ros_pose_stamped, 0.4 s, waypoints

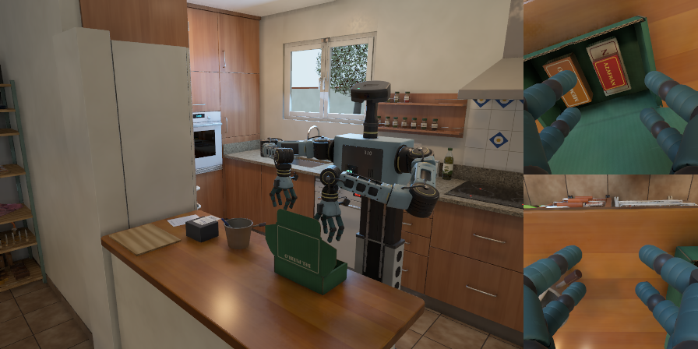R 368 -229 1136, 1 -2 -100, 0 100 -2, 46, tips 18 -31 131, 19 31 131, -19 31 131, -19 -31 131. L 460 79 1115, 1 0 -100, 30 95 0, 55, tips 19 35 131, 19 -35 131, -19 -36 131, -19 35 131. Base. Camera 1469 780 1627, -68 -70 -23, -72 69 -1
right_pose: {position: {x: 0.3680, y: -0.2288, z: 1.1357}, orientation: {x: 0.000, y: 1.000, z: -0.008, w: 0.004}}
right_gripper: {position: 0.0458}
right_thumb: {thumb_x: 0.0185, thumb_y: -0.0312, thumb_z: 0.1315}
right_index: {index_x: 0.0186, index_y: 0.0308, index_z: 0.1308}
right_middle: {middle_x: -0.0186, middle_y: 0.0307, middle_z: 0.1311}
right_ring: {ring_x: -0.0186, ring_y: -0.0311, ring_z: 0.1314}
left_pose: {position: {x: 0.4600, y: 0.0790, z: 1.1145}, orientation: {x: 0.151, y: 0.989, z: -0.001, w: 0.006}}
left_gripper: {position: 0.0547}
left_thumb: {thumb_x: 0.0187, thumb_y: 0.0354, thumb_z: 0.1308}
left_index: {index_x: 0.0186, index_y: -0.0355, index_z: 0.1308}
left_middle: {middle_x: -0.0186, middle_y: -0.0356, middle_z: 0.1309}
left_ring: {ring_x: -0.0186, ring_y: 0.0353, ring_z: 0.1307}
base: {forward: 0.0000, left: 0.0000, turn_left: 0.000}

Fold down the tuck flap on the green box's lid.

right_pose: {position: {x: 0.3677, y: -0.2288, z: 1.1357}, orientation: {x: 0.000, y: 1.000, z: -0.008, w: 0.004}}
right_gripper: {position: 0.0460}
right_thumb: {thumb_x: 0.0184, thumb_y: -0.0314, thumb_z: 0.1315}
right_index: {index_x: 0.0186, index_y: 0.0303, index_z: 0.1311}
right_middle: {middle_x: -0.0186, middle_y: 0.0303, middle_z: 0.1311}
right_ring: {ring_x: -0.0186, ring_y: -0.0311, ring_z: 0.1315}
left_pose: {position: {x: 0.4357, y: 0.0884, z: 1.1632}, orientation: {x: 0.288, y: 0.958, z: 0.000, w: 0.001}}
left_gripper: {position: 0.0546}
left_thumb: {thumb_x: 0.0187, thumb_y: 0.0363, thumb_z: 0.1308}
left_index: {index_x: 0.0186, index_y: -0.0351, index_z: 0.1307}
left_middle: {middle_x: -0.0186, middle_y: -0.0360, middle_z: 0.1309}
left_ring: {ring_x: -0.0186, ring_y: 0.0357, ring_z: 0.1307}
base: {forward: 0.0000, left: -0.0001, turn_left: 0.000}
